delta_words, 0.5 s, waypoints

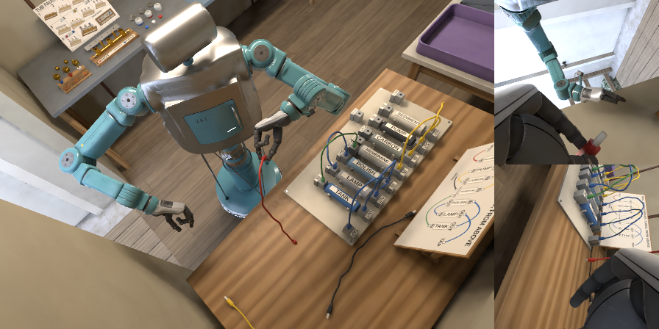R -423 953 284, 14 85 -52, 96 1 27, 18, tips 15 24 124, 15 70 125, 7 43 74. L -95 730 417, -24 53 -81, 96 0 -28, 3, tips 17 -34 124, 16 -59 126, 7 -45 62. Base. Camera 1147, -18 87 47, 98 20 0

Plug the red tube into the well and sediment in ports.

R left 1 down 1 tipaway 0 close 1t500500500i500500500m500500500 L left 1 tipaway 0 close 3t502482494i503517493m500500500
